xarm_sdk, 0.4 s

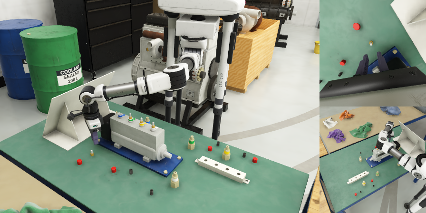R 750 -324 83, -1 1 -100, -72 -69 0, 26. Base. Camera 1612 250 809, -83 -26 -48, -30 95 1
arm.set_servo_cartesian([750.0, -323.9, 83.2, 179.8, 0.7, -46.2])
arm.set_gripper_position(200)
base.move(0.0, 0.0, 0.0)

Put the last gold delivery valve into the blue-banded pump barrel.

arm.set_servo_cartesian([751.2, -324.6, 57.7, 179.9, 0.2, -46.2])
